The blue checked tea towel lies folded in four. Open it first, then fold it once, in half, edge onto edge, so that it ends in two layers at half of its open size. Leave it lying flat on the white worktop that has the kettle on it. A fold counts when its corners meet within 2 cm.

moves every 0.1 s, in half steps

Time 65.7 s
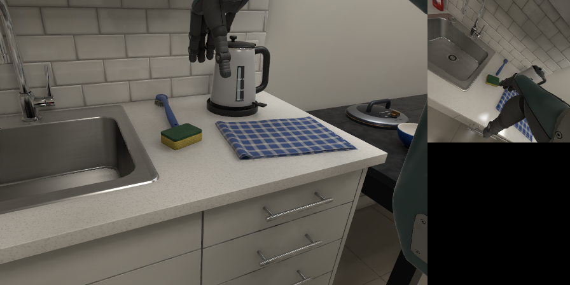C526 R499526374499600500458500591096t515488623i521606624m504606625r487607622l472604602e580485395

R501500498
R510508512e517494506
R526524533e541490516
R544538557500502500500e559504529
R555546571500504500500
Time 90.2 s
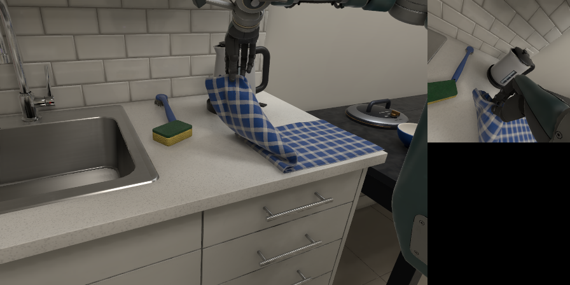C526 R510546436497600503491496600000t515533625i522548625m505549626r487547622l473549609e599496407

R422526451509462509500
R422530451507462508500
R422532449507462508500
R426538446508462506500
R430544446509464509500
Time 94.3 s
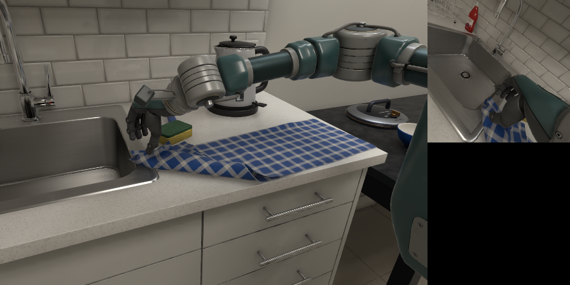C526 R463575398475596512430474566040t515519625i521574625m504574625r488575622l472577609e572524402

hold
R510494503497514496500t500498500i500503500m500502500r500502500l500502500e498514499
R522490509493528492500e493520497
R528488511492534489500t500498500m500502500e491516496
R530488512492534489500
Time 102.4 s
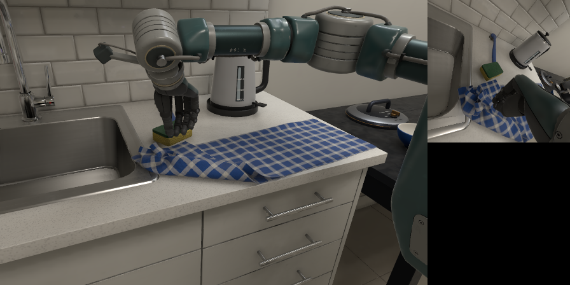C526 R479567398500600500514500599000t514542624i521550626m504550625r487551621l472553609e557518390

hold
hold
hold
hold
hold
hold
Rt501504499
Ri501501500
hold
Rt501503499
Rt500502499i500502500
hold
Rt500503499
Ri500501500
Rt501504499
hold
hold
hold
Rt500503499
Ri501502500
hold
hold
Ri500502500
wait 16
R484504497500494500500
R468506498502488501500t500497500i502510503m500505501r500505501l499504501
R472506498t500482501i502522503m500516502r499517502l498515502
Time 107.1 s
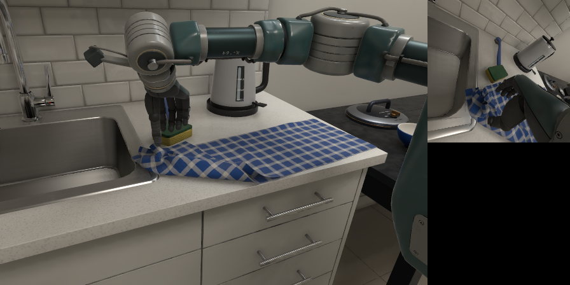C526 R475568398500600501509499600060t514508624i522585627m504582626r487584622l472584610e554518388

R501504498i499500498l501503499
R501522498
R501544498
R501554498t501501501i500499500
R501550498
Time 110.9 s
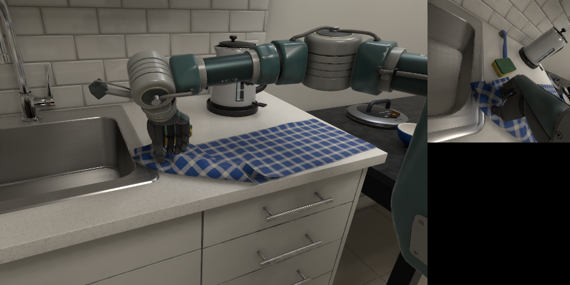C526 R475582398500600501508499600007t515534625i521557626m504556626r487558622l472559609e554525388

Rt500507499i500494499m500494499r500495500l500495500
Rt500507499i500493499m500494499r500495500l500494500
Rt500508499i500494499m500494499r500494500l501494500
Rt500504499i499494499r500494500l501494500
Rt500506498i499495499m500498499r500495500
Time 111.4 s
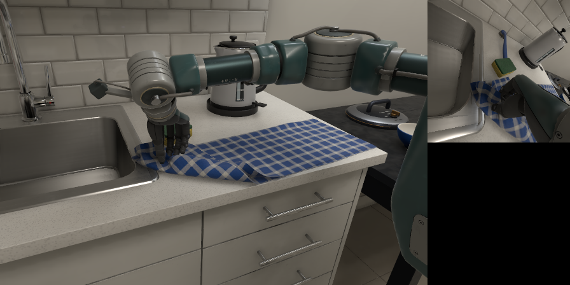C526 R475582398500600501508499600002t515535626i522553626m504551626r487549622l472550610e554525388

Rt500514496i499493498m500496498
Rt501521493i499490496m500495497
Rt502525491i499488495m500494497
hold
hold
hold
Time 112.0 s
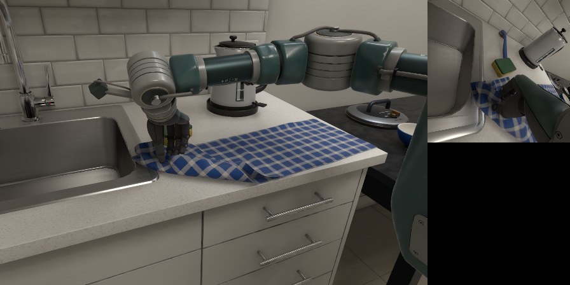C526 R475582398500600501508499600001t515537626i523553626m504552626r487548622l473549609e554525388

R498478486500490500500
R496460471498480499500
R495460455500472500500
R494478448500470500500
R492494443499468502500
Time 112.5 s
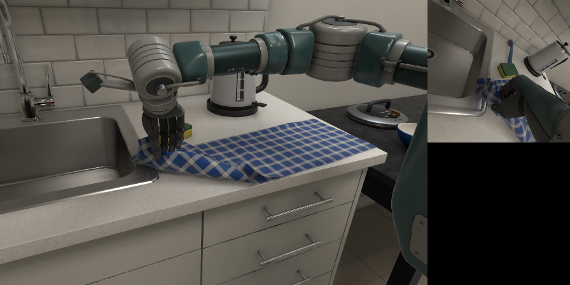C526 R473576389500600500489500599001t516537626i523553626m503552626r487548622l473549609e555521389

R492504443499468502500e501510503
R495516446500472500500
R495524451498476499500e498532499
R498528459500482500500e496538498
R500526469500486500500
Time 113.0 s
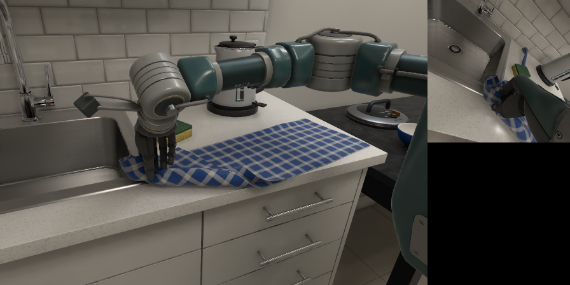C526 R471581377500600500468500595001t516537626i523553626m503552626r487548622l473549609e554526389

R501514480500492500500
hold
hold
R501500498
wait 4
R501504498
R501510498t501517494i498492497m501498498r500503500l499504500
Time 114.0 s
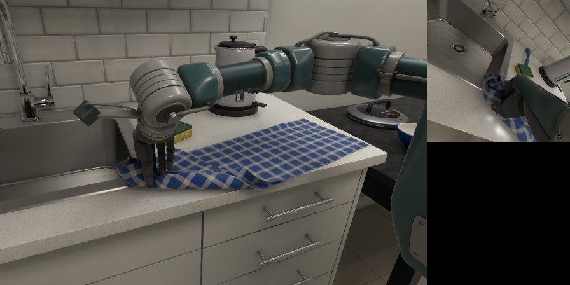C526 R471583375500600500466500594001t516537626i523553626m503552626r487548622l473549609e554528388

R500508496t500503497i498505499m500508499r500512501l498514501
R499502493t499490499i499514500m500516499r500522501l499521501
R498500490t499486499i499514499m500516500r500515500l500518500
R496500489t500485500i500513499r501508499l501509499
R493500483t500493500i500506499r501504499l501504499
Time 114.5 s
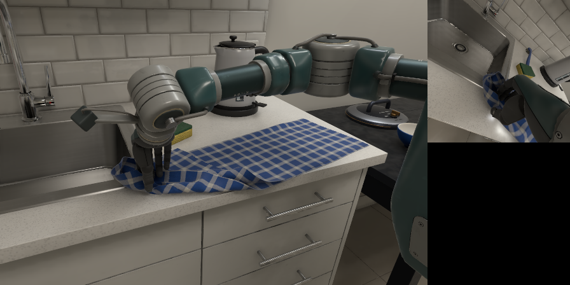C526 R470584374500600500466500594027t515526624i521567625m504568625r487566622l472570610e553528387

R490498475i500502500m500501500
R485498466
R483498461t500501500e478514472
R486498469e485538477
R494500481e494536488
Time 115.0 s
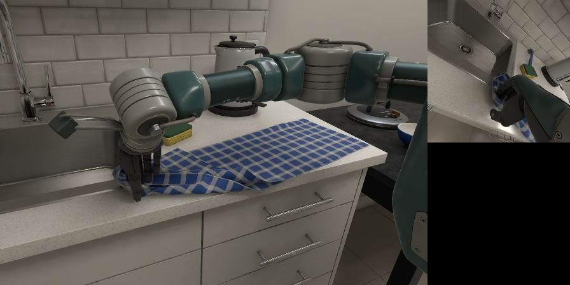C526 R466583366500600500465500594030t515524624i521569625m504570626r488569622l472572609e549531382

Re496522494
hold
hold
hold
hold
hold
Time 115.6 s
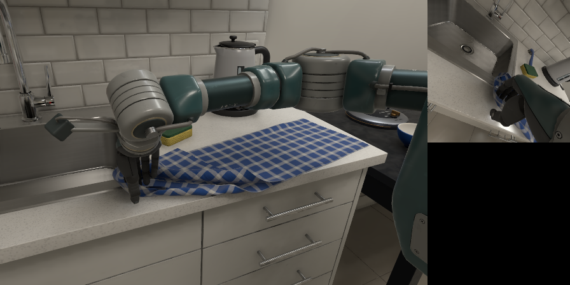C526 R466584365500600500466500594030t515524624i521569625m504570626r488569622l472572609e548534381

R503502493499486502500
R506504487499472502500
R507506486499464502500
R509504486500464500500
R515504478500468500500
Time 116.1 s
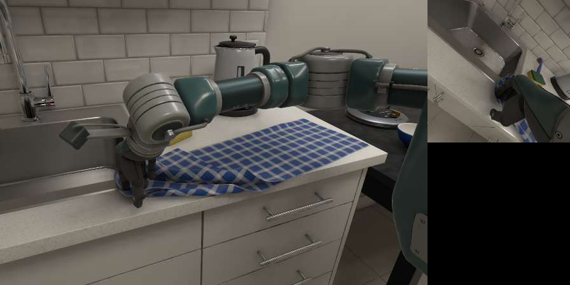C526 R467585363500600500446500584030t515524624i521569625m504570626r488569622l472572609e552534385

R522504473500474500500
R529504467499478502500
R531502468500478500500
R530502470500480500500
R526500475500482500500
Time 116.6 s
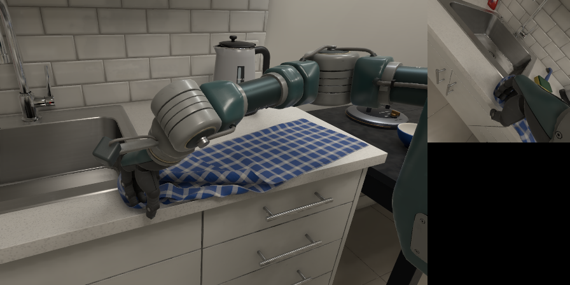C526 R473586356500600500430500571030t515524624i521569625m504570625r488569622l472572609e556534390

R517500484
R506500492500496500500
R501500498
hold
hold
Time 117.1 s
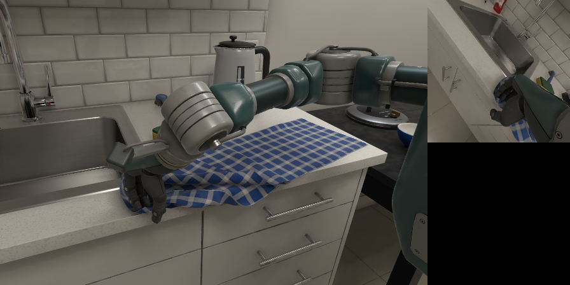C526 R475586354500600500426500568030t515524624i521569625m504569625r488569622l472572609e557534391

hold
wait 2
R509502486500496500500e502510501
R518504473500492500500
R522506464500490500500
R522510464500490500500e503522499
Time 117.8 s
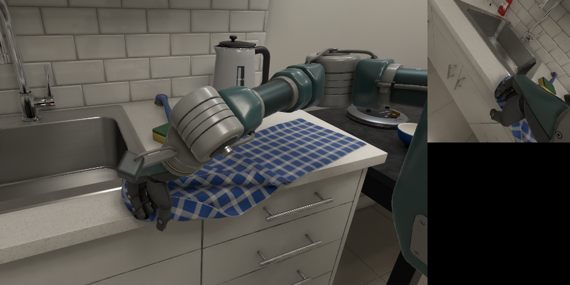C526 R478587349500600500423500564030t515524624i521569625m504570625r488569622l472572609e557535391

R519514465500490500500e501540494
R516518468500490500500e503540495
R513518469500490500500e499526493
R510518474500490500500e501526494
R508512484e502520496
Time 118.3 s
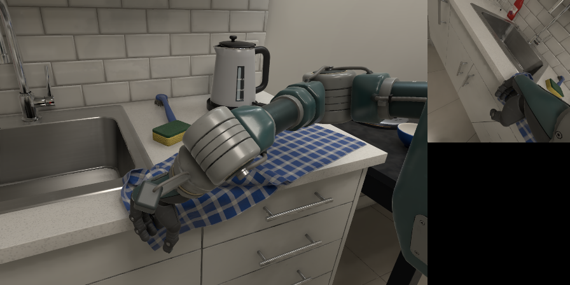C526 R481592341500600500418500557030t515524624i521569625m504570625r488569622l472572609e557543389

Re503512499
hold
hold
hold
hold
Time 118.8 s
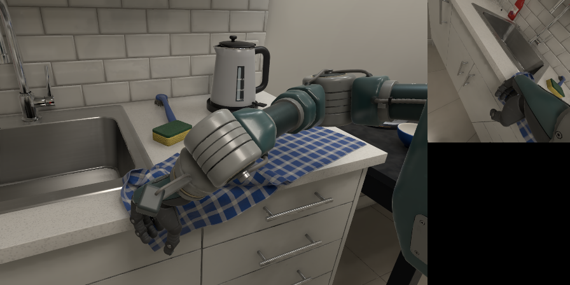C526 R481592341500600500418500557030t515524624i521569625m504570625r488569622l472572609e558544389

hold
hold
hold
hold
hold
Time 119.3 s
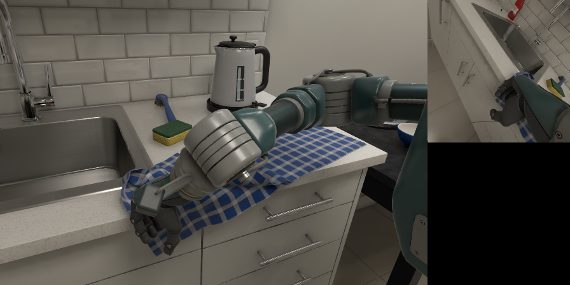C526 R481592341500600500418500557030t515524624i521569625m504570625r488569622l472572609e558544389

hold
hold
hold
hold
hold
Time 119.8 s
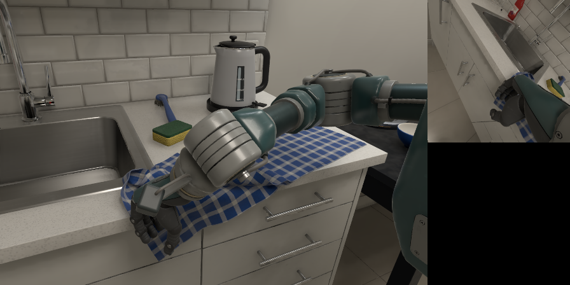C526 R481592341500600500418500557030t515524624i521569625m504570625r488569622l472572609e558544389

hold
hold
hold
hold
hold
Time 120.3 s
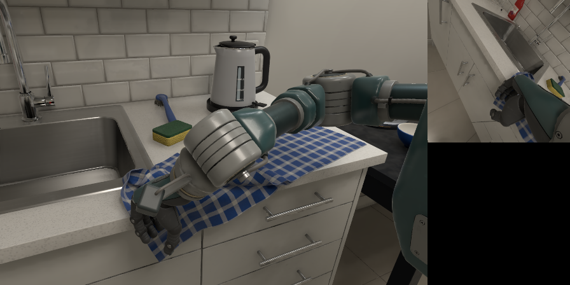C526 R481592341500600500418500557030t515524624i521569625m504570625r488569622l472572609e558544389

R506468501502504501500t500496500i500503500m500503500r500504500l500504500
R512436508502506501500t500491500i500509500m500509500r500510500l500509500
R524412525502508501500t500486500i500514500m500514500r500513500l501513500e511442523
R534414545500510500500t500483500i500517500m500517500r500515500l501513500e528412538
R543428567500512500500t500482500i500518500m500518500r500517500l501513498e549408550
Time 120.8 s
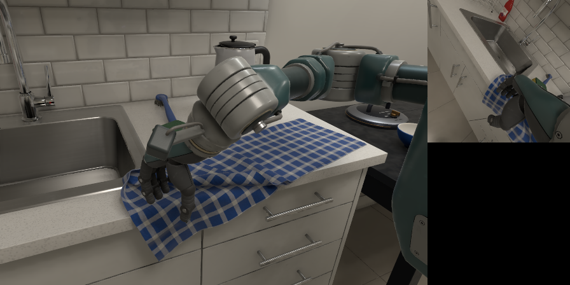C526 R486575348499600500422499562062t515509624i521586626m504586626r488585622l473587610e560533393

R550448584500512500500t500481500i500517500m500518500r500517499l500512496
R555462593500510500500t500482499i500517499m500518500r500516500l499514494e584440556
R554466595500510500500e590448553
R557470594502512501500r500507500l499509495
R560480591500512500500r500504500
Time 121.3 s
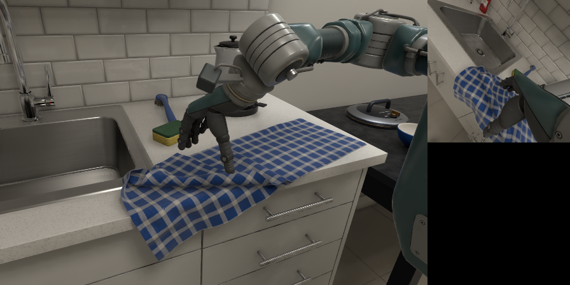C526 R500566371499600500428499570096t515488623i521605624m504606626r488605622l472602604e580519406

R565496591501512498500l500503499
R567512590501510498500
R569522587502510501500
R570526585502510501500
R569526582502512501500
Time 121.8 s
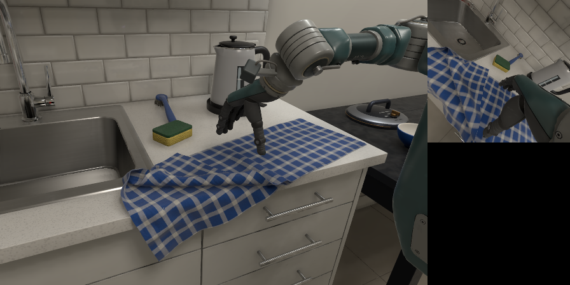C526 R518570394498600501435498576096t515488623i521605624m504607626r488607622l472604602e606521414

R570528581501512498500l500499501
R565526576500510500500
R559526571500508500500l500500501
R544534555500508500500
R531544537501506498500
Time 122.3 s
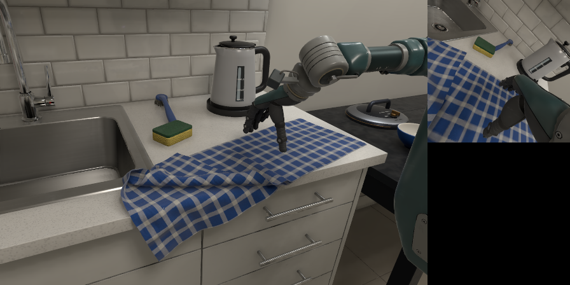C526 R533578412498600500442499581096t515488623i521606624m504607626r488607622l472603603e628526414

R515548519
R505546507l500502499
R498528499
hold
hold
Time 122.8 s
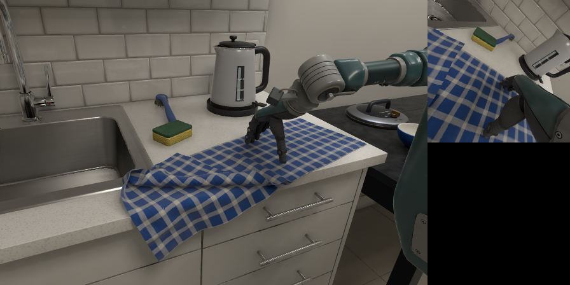C526 R535585414499600501442499581096t515488623i521606624m504607626r488607622l472605602e630530413

hold
hold
R499500497
R497500496
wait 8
R499500497
R499506497
R499510497
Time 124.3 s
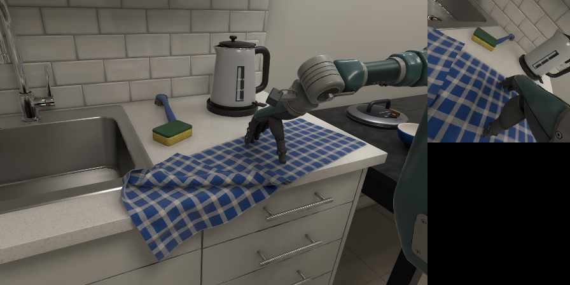C526 R534586414499600501442499581096t515488623i521606624m504607626r488607622l472605602e630531413

R499512497
R499512497
R499512497
R499498497
R499498497
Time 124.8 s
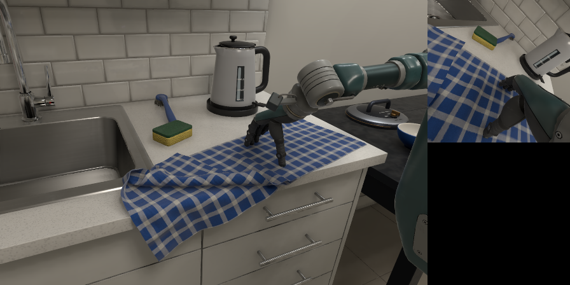C526 R534587414499600502442498581096t515488623i521606624m504607625r488607622l472605602e630532413

Rm501499500
Rm500499500
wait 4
R499502497m501499500
R499504497
R499506497
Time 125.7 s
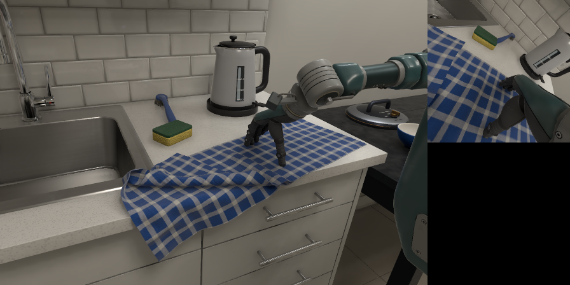C526 R534587414499600501442498581096t515488623i521606624m504607625r488607622l472605602e630532413

R500506496500500500500
hold
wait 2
Rt501500500m500498500
R511506501500504500500
R528506507500512500500
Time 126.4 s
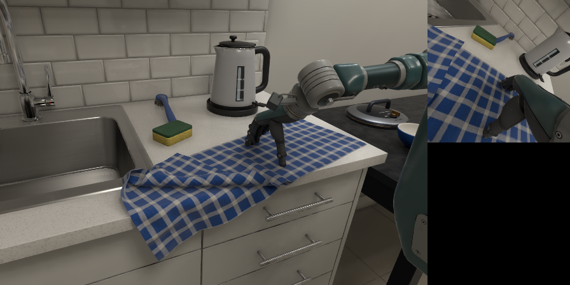C526 R535587414498600501443498582096t516487623i521606624m504607625r488607622l472605602e630532413

R543506512500518500500m500498501
R548506515500520500500t499501500
R546506516500518500500t499502500
R540506513501516498500
R527506509499510497500m499498501
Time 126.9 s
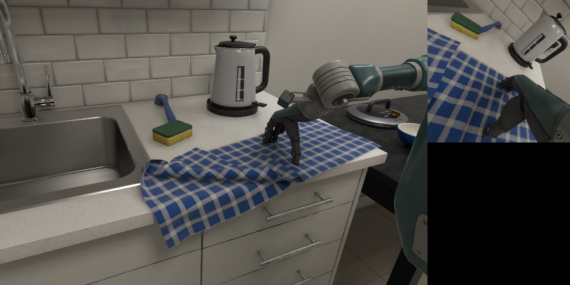C526 R546587417498600502456497590096t516488622i521606624m505606625r488607622l472605602e638532411

Rt498503501m498498501
R504506500t498503501
Rt498504501
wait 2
R501508498500502500500
Rt500503500
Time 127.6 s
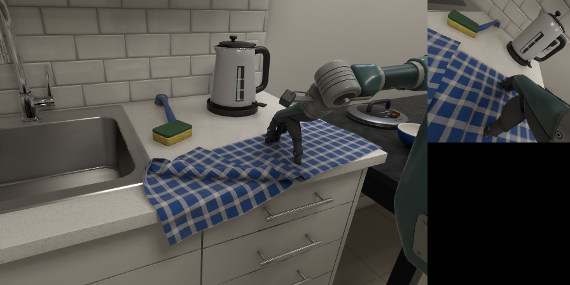C526 R547587418498600502457498590096t515489623i521606624m504607625r488607622l472605602e640532411

hold
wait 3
Rt501501501
hold
Rt502502501
hold
